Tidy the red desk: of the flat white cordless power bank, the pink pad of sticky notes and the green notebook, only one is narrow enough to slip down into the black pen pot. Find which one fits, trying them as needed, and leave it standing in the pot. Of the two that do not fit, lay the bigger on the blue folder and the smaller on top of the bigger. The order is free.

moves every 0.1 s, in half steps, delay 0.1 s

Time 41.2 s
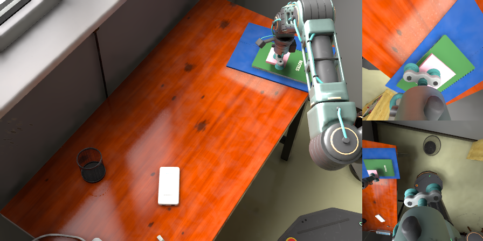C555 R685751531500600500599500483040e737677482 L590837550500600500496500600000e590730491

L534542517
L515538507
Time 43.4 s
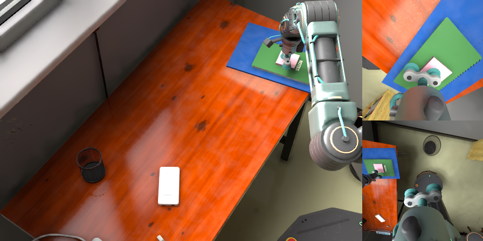C555 R685751531500600500599500483040e737677482 L594838550500600501499499600040e593732492

L423484427
L424492425498502499500
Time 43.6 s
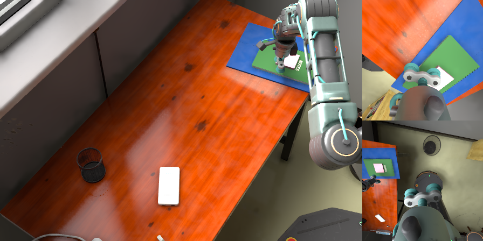C555 R685751531500600500599500483040e737677482 L586835543500600501499499600040e590724490

L424496425
L423498427
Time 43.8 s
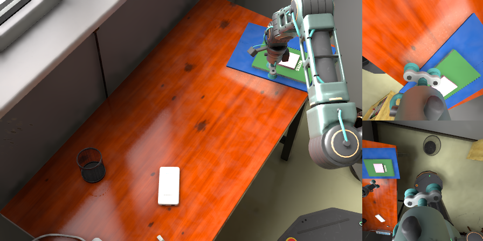C555 R685751531500600500599500483040e737677482 L578835535500600501499500600040e585719488

L421498426
L422498424
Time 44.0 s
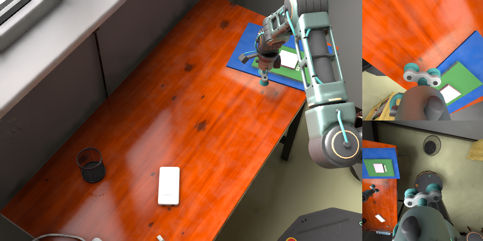C555 R685751531500600500599500483040e737677482 L570834527500600500500500600040e581715486

L424500425
L423498427
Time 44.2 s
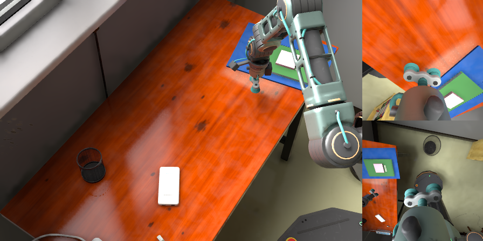C555 R685751531500600500599500483040e737677482 L562834519500600500500500600040e576713483

L424500425
L424498425500502500500
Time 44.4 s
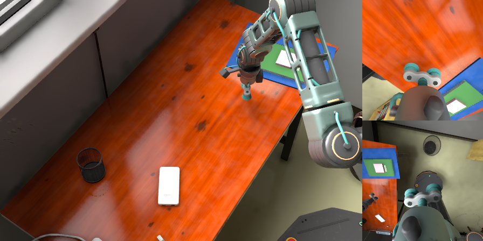C555 R685751531500600500599500483040e737677482 L554834512500600500500500600040e570710481

L424498425e457490478
L424498425
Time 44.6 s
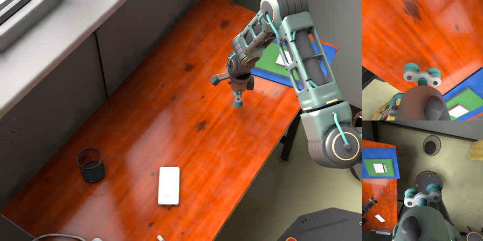C555 R685751531500600500599500483040e737677482 L546834504500600500500500600040e565709478

L423498427
L423500427
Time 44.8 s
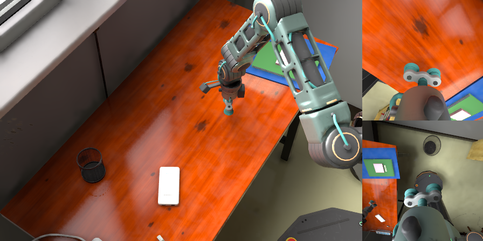C555 R685751531500600500599500483040e737677482 L538834496500600500501500600040e560708476

L424500425
L424500425
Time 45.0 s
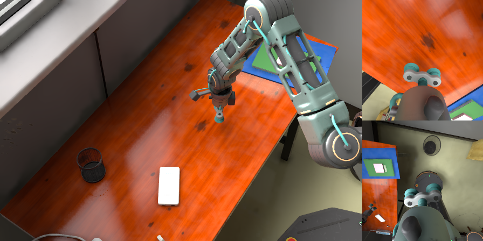C555 R685751531500600500599500483040e737677482 L529834488500600500500500600040e554707472

L424498425
L422500424
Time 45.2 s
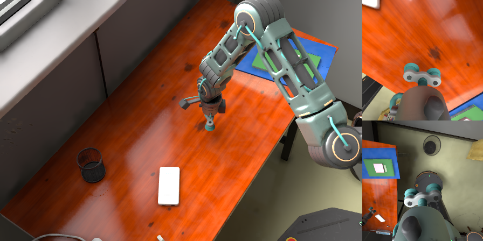C555 R685751531500600500599500483040e737677482 L521834480500600500501500600040e549707469

L423502427500502500500
L423506427
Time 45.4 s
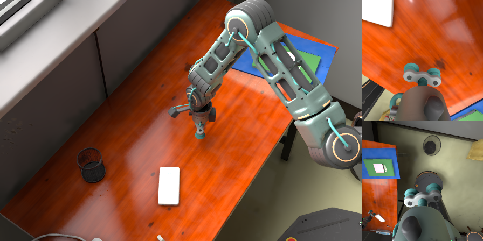C555 R685751531500600500599500483040e737677482 L513834472500600500501500600040e543707464

L425508427
L430510431
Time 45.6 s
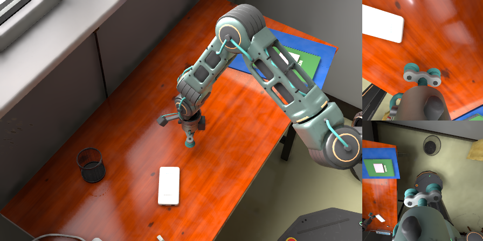C555 R685751531500600500599500483040e737677482 L505834464501600500501500600040e537709460

L439512440
L449512450
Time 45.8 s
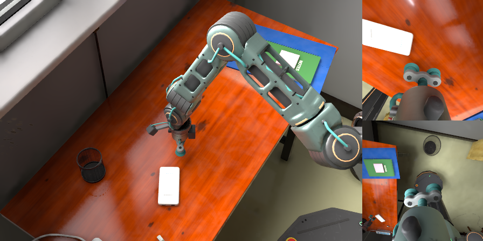C555 R685751531500600500599500483040e737677482 L498836457501600500501500600040e532711456

L464510463
L474508477
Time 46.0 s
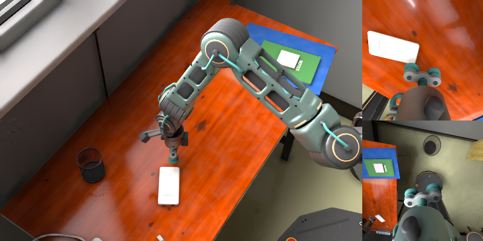C555 R685751531500600500599500483040e737677482 L493837452500600500501500600040e528713452

L487506487
L494502494
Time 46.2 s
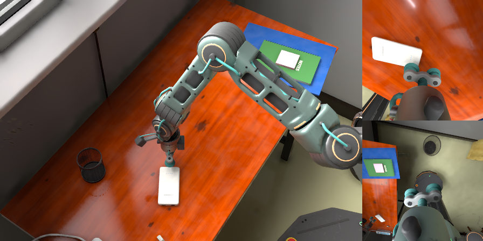C555 R685751531500600500599500483040e737677482 L491838450500600500501500600040e526714451

hold
hold
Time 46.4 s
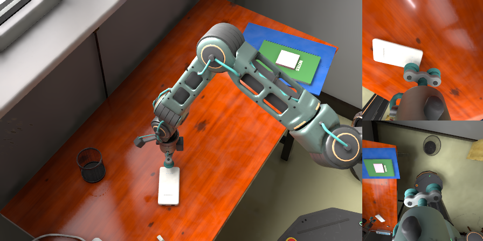C555 R685751531500600500599500483040e737677482 L491838450500600500501500600040e525715450

hold
L499520497500500500460
L496542492
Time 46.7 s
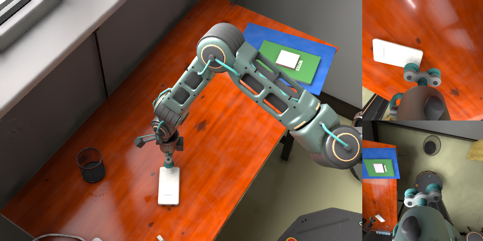C555 R685751531500600500599500483040e737677482 L491838450500600500501500600040e525715450

L496552492500502500500e484546510
L499548497
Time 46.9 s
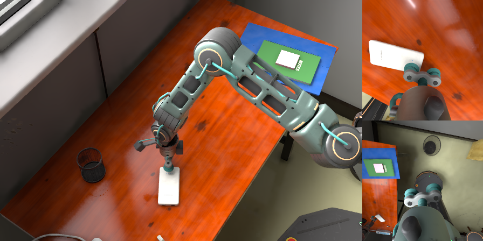C555 R685751531500600500599500483040e737677482 L490843449500600500501500600000e524718450

L500536500
L502524501
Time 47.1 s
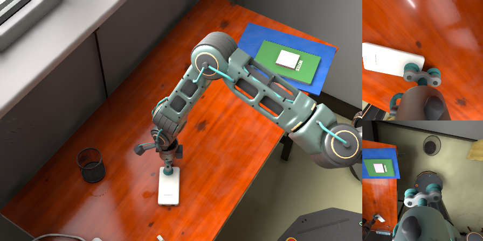C555 R684751531500600500599500483040e737677482 L490848448500600500502500600000e522723452

hold
L503506499
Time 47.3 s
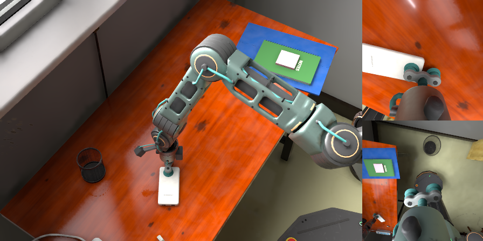C555 R685751531500600500599500483040e737677482 L490850449500600499502501600000e522725452

hold
hold
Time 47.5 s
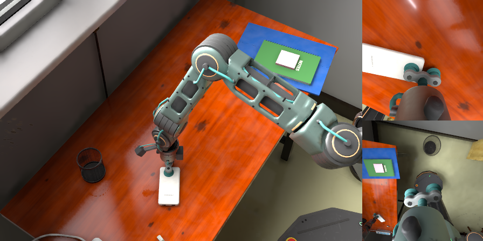C555 R685751531500600500599500483040e737677482 L490850449500600498502502600000e522726453

L498488499506498500500
L498470499510498501500
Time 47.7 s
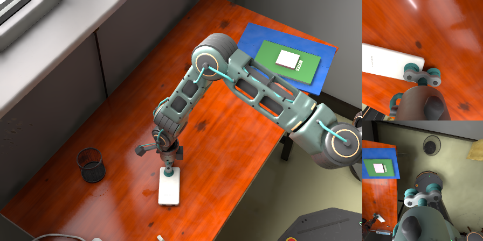C555 R685751531500600500599500483040e737677482 L490850448500600497502503600000e522726453

L497456501517494507500
L496450499523488512500
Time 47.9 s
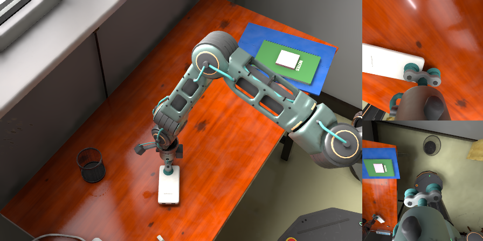C555 R684751531500600500599500483040e737677482 L490846448499600500501500600000e523723452

L490444499529484514500
L482442498532482517500
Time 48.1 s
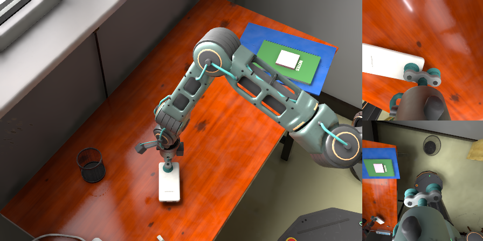C555 R685751531500600500599500483040e737677482 L489841448494600506496493600000e523718450

L473444498534482517500
L469444498534482517500
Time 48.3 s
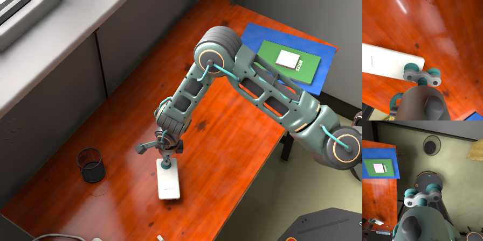C555 R685751531500600500599500483040e737677482 L487835448487598516490483598000e523712444

L465446499536482520500
L465448497534482519500
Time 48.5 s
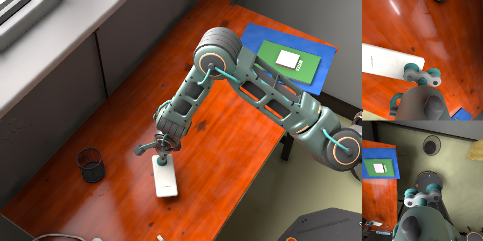C555 R685751531500600500599500483040e737677482 L484829448480595524485472595000e523707439

L463450498534484519500
L459452497534484519500
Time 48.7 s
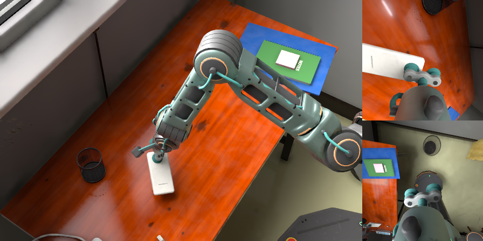C555 R685751531500600500599500483040e737677482 L480823448471590532481462590000e523704433

L457454497536482520500
L457454497536482520500
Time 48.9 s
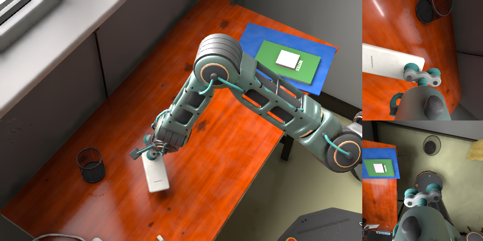C555 R685751531500600500599500483040e737677482 L476818447463584539478451585000e522702428

L457454497533482521500
L456454498533484521500e488504454
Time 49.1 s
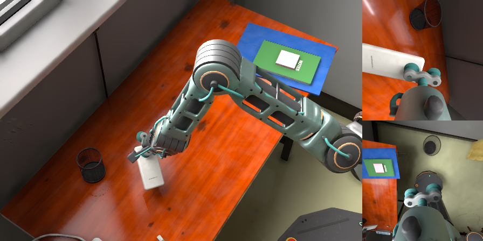C555 R685751531500600500599500483040e737677482 L471814447455577545476441577000e521700422

R500500500 L456456498533484521500e488510477
L454456498535482522500e487514481
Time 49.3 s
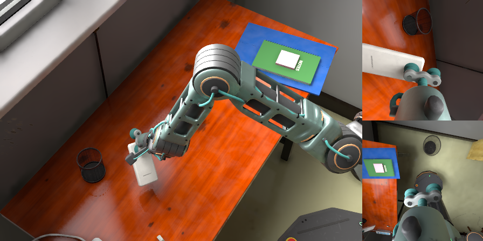C555 R685751531500600500599500483040e737677482 L467809447447569549475432569000e521700419

L453456497535482522500e485516481
L453458497532482523500e483520486
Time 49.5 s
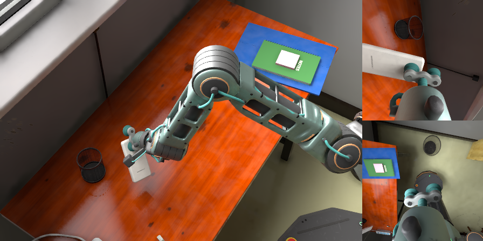C555 R685751531500600500599500483040e737677482 L462804446439560552475424560000e520700418

L451460497532484523500e481524481
L449462496532484523500
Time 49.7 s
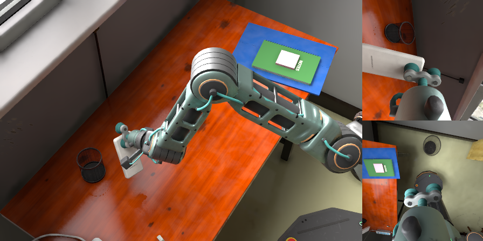C555 R685751531500600500599500483040e737677482 L457800446432551553477417550000e520701417

L446466497532482523500e476532469
L444470497533482521500e477538488
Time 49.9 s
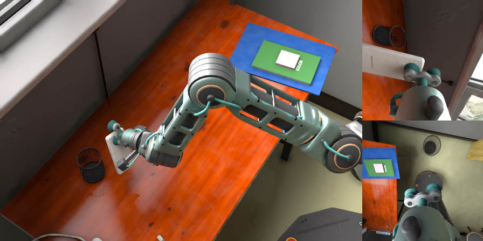C555 R685751531500600500599500483040e737677482 L452796445426540553480411540000e518703415

L442474498532482523500e475544488
L441480500532482523500
